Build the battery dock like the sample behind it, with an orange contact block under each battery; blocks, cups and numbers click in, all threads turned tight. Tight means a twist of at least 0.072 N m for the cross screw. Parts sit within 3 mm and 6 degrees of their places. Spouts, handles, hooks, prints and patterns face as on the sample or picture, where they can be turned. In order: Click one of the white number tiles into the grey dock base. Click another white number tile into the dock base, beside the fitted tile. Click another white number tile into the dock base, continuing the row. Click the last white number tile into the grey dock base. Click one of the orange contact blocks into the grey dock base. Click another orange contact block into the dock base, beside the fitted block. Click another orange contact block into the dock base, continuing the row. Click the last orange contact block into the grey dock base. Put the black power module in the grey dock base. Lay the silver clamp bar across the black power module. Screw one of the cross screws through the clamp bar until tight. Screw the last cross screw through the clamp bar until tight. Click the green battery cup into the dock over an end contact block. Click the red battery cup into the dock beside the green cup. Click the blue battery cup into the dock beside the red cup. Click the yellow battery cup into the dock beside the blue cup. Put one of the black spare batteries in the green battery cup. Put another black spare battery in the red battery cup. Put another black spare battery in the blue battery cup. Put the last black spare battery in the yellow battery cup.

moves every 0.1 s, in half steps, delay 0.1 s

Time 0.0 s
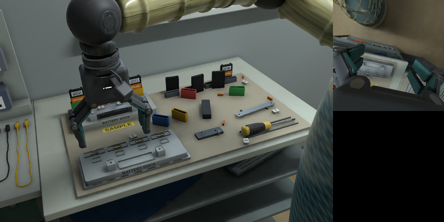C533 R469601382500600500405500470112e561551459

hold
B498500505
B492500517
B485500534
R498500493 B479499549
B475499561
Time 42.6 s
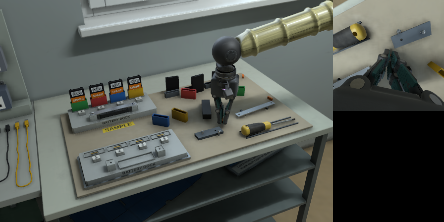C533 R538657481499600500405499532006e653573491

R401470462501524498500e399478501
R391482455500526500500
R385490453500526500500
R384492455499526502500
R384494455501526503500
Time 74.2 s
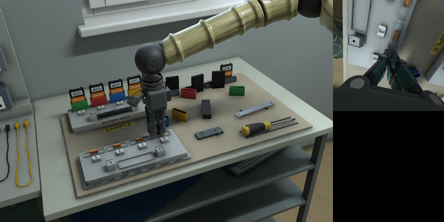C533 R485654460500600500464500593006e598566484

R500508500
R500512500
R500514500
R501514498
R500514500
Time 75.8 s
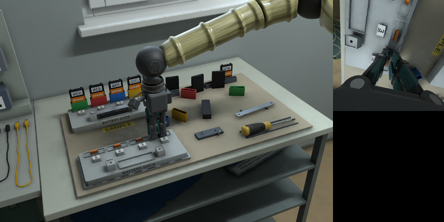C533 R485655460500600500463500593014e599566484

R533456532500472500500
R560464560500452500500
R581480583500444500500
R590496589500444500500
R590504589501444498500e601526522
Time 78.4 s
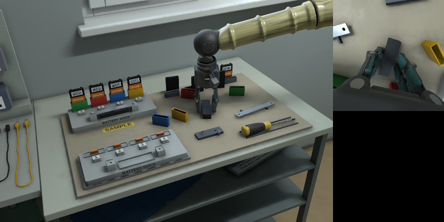C533 R527661502500600500400500505042e644577493

R500500500500500500460
R500500500500500500460
R501500498500500500462
hold
hold
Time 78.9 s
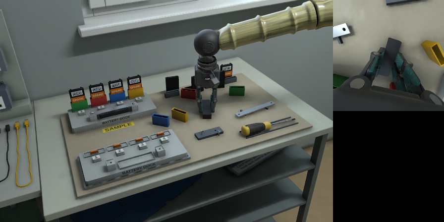C533 R528661502500600500400500505030e645577493

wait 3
R497482497500504500500e500500500
R491462490500512500500
R476446469500522500500
R455440444500532500500
R438450422500536500500
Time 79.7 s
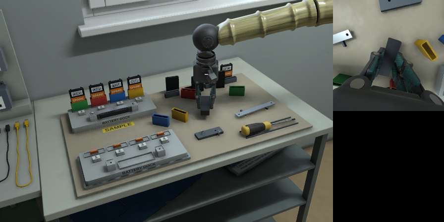C533 R524652498499600500401499517030e641573492

R428466410500536500500
R425478406500536500500
R424484404500538500500e414482488
R424486404500538500500
R424486404498536499500
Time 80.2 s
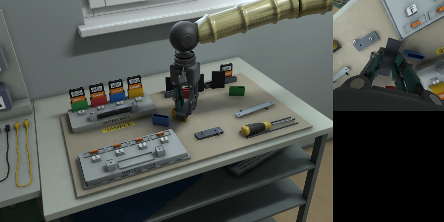C533 R504645473500600501413500550030e619565489

R424484404497536501500
R424484404499536502500
R425484405501536503500
R425488405500538500500
R428498410500538500500
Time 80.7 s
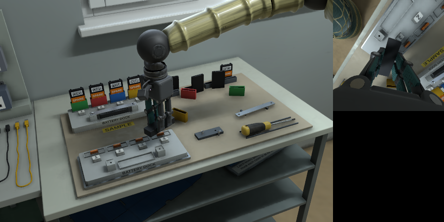C533 R484641448500600500435500576030e594559480

R435512419499536502500e419502464
R454530441499536502500
R473542464499534502500
R487540484499522502500
R497528497
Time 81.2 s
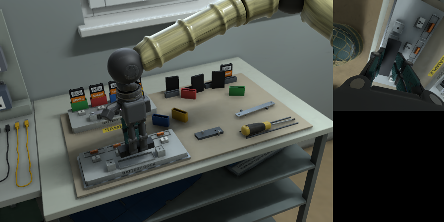C533 R470649431500600500464500593030e579560473

R502514501
hold
R500500500
hold
hold
hold
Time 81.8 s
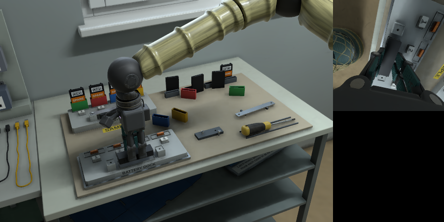C533 R470651431500600500464500593030e578561473

R500506500
R500512500
R500516500
R501516498
R501512498
R500506500
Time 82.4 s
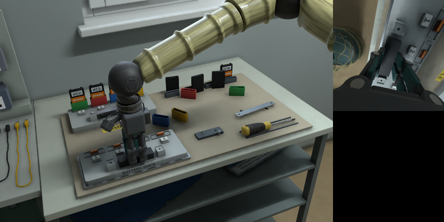C533 R471654431500600500464500593030e578563474

R500502500
hold
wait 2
R500500500500500500510
R500500500500500500508
hold
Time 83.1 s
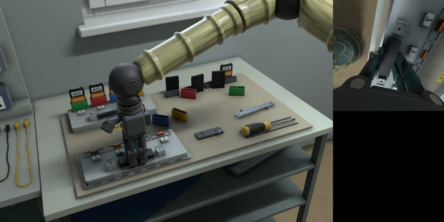C533 R471655431500600500464500593038e578563474

hold
R501496498
R502478501
R510460506
R541456527500498500500
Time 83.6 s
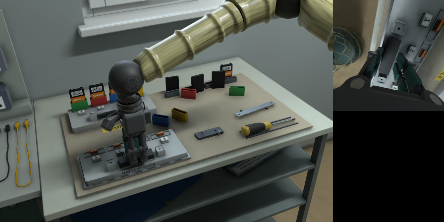C533 R472649432500600500464500593038e580561474

R576466553
R599482571500498500500
R608496574500496500500
R610502575
R610504575499498497500e624512535
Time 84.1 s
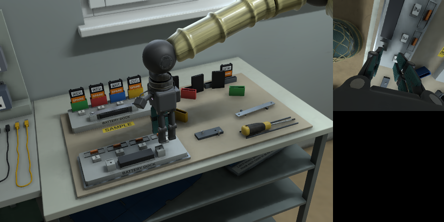C533 R497646449499600500461499592038e608558484

R612506576499496497500e624516529
R610506577e624516522
R610504575501498498500e625514514
R610504575501496498500e626516508
R610504575e621522502
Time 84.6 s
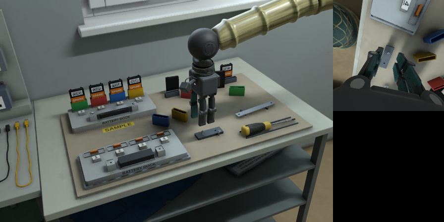C533 R526647469499600500459500591038e642562489

R610504577501498498500
R610506575501496498500
R608504574
R607508574501498498500
R600510569501498498500e600534479
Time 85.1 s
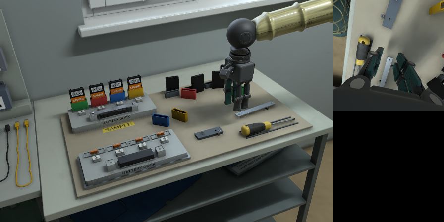C533 R556649489499600500456500590038e674569486

R583520558501496498500e580536482
R562528544
R536530525501498498500
R513526510
R503516503
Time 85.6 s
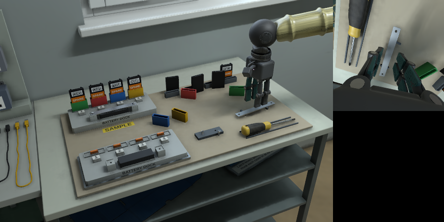C533 R570655499499600500454500589038e688576483

hold
hold
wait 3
R499500497
R497500497
hold
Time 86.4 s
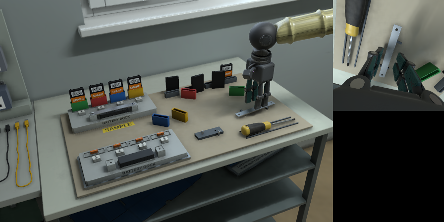C533 R570656499500600500454500589038e687576483

hold
hold
R502512501500500500494
R502526501
R500526500
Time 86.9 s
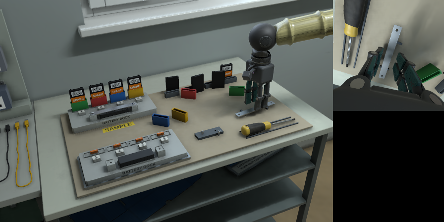C533 R571659499500600500454500589032e687577483

R498516499
R499506497
hold
hold
R500498500500500500468
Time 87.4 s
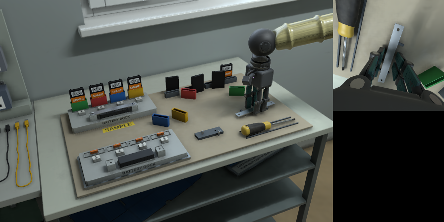C533 R570662499500600500454500589032e687577484

hold
hold
hold
hold
hold
R493482495
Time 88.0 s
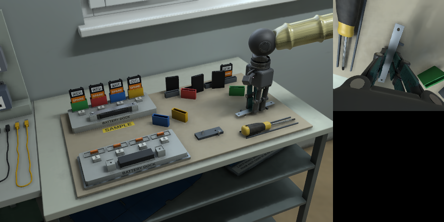C533 R570661499500600500454500589019e687577483

R482464486
R451456466500502500500
R420462445
R400474431501502498500e405468523
R393482426500504500500e395472522
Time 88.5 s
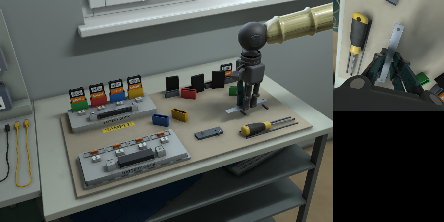C533 R555652489500600500455500590019e672570487

R392486424e388472517
R392486426499504502500e384472511
R390486425e384474506
R390488423500502500500e382476501
R392488424500502500500e377482495
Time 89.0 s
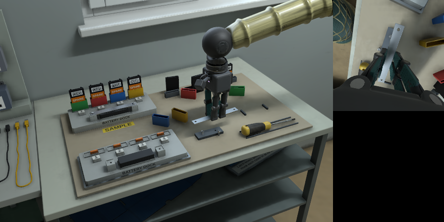C533 R526649469500600500458500591019e640562489

R392488426499504502500
R392488426499504502500
R392488426
R392488426499502502500
R392486426499504502500
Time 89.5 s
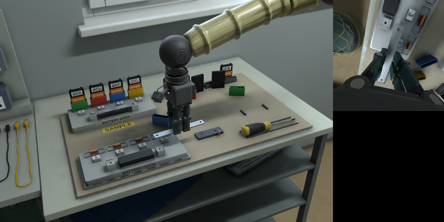C533 R496646449501600500461500592019e607558484

R395490429
R401496434501502503500e397502460
R418506445501504503500e414512467
R438516456
R463524475499502502500
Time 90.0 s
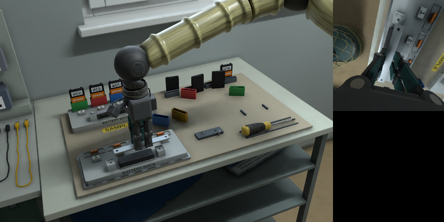C533 R472646432500600500464500593019e581559474

R484526492
R497516501
hold
hold
hold
hold
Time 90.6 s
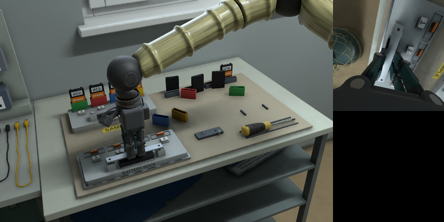C533 R470650431500600500464500593019e578561473

hold
R502500501
hold
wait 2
R500502500
R500506500
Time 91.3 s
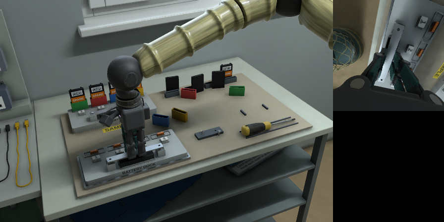C533 R470650431500600500464500593019e579561473

R500508500
R500508500
R501508498
R501508498500502500500
hold
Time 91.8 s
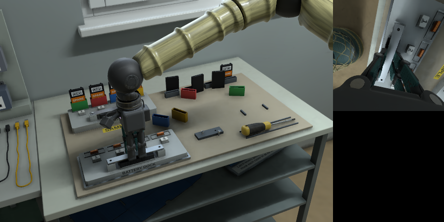C533 R470651431500600500464499593019e578561473

hold
R500508500
R499506502
R497506501
hold
R499506497
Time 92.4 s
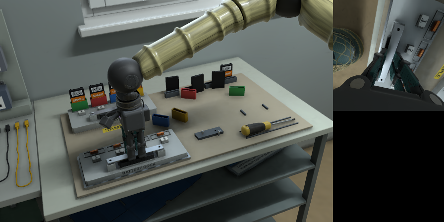C533 R470651432500600500465500594019e578562473

R500506496
hold
R502506494
R503506497
R504506500
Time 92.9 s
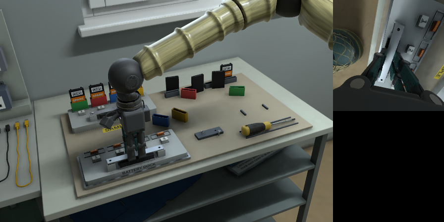C533 R471652431499600500464499593019e578562474

R502502501
R501502503500500500500
R499502502
hold
hold
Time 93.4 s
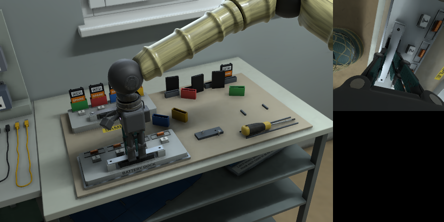C533 R471652431500600500464500593019e578562474

hold
R500502500500500500510
R500502500500500500509
hold
hold
R500490500500498500500
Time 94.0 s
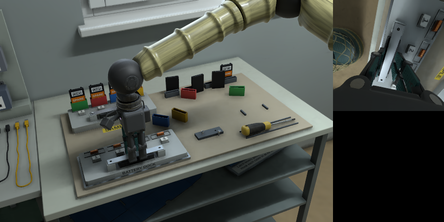C533 R471652431500600500464500593029e578562474

R504470501500494500500
R526458516500482500500
R561462543500462500500
R588476566500450500500
R601496576500446500500
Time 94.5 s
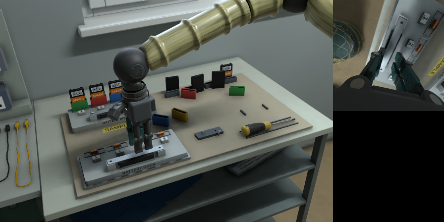C533 R479645438500600500446500584029e592559479

R605508577500444500500
R607512578501444498500
R605514577501444498500e620528534
R600518575501446498500e616532528
R588524566501446498500e602530520
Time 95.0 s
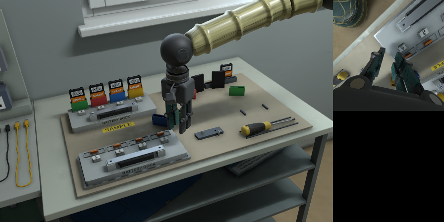C533 R508647458499600500411499546029e625566489

R570528551501446498500e577526513
R545532533501454498500e548524508
R521532517501468498500e519522505
R507524505501484498500
hold
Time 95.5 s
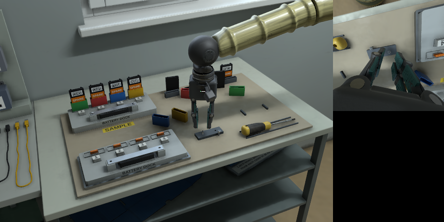C533 R521655468500600500400500508029e636572492

hold
R498498499500500500500
hold
hold
hold
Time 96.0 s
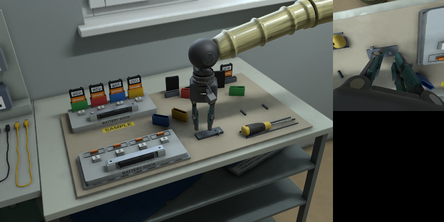C533 R521655468500600500400500508029e636572492

hold
hold
R499498497
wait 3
R498510499500500500488
R496520499
